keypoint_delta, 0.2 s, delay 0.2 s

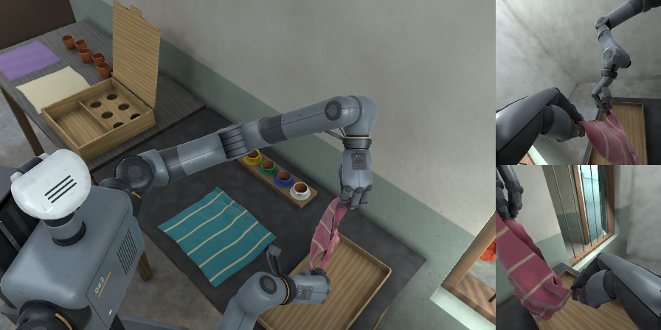R 179 955 513, 25 68 69, 94 -1 -33, 0, tips 15 43 123, 24 51 125, 6 49 126, -13 47 121. L 239 789 617, -2 100 -7, -3 7 100, 0, tips 14 -41 124, 24 -51 125, 6 -52 127, -13 -47 121. Base. Camera 1945, 0 73 68, 100 0 0

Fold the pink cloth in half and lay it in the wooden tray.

R466448515508538449505538443t505522491i499485493m500492496r499501500 L511525512490499497501499498t505475490i499513494m500511495r500500500 B500500500
